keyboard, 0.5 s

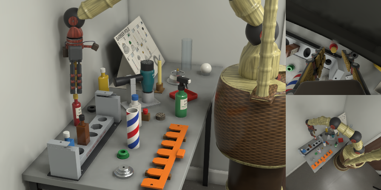R -285 694 1597, -6 100 -2, -21 0 98, 51. Camera 874, -1 42 91, 100 2 0

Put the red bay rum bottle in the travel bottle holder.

> a1 f10 x18
